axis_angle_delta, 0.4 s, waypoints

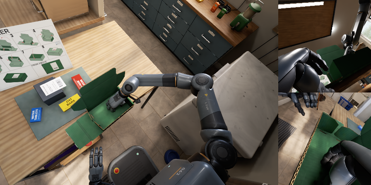R 513 -80 821, -5 -10 -99, 9 99 -11, 38, tips 17 18 123, 26 73 125, 6 74 124, -15 75 121. L 347 137 804, 83 -47 -31, -27 15 -95, 44, tips 17 -16 124, 26 -77 125, 6 -77 125, -15 -77 121. Base. Camera 310 90 1645, 23 -38 -89, -57 -80 20

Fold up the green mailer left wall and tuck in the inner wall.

right position: 0.0 -0.3 -1.1; rotation: -0.89 0.46 -0.02 1.1; gripper: 4.6; thumb: 0.0 0.0 0.0; index: 0.1 0.9 0.1; middle: 0.0 0.7 0.3; ring: 0.0 0.0 0.0
left position: 1.4 -0.5 -3.0; rotation: -0.18 0.98 0.03 0.2; gripper: 4.4; thumb: 0.0 0.0 0.0; index: 0.0 0.0 0.0; middle: 0.0 0.0 0.0; ring: 0.0 0.0 0.0
base: 0.0 0.0 0.0
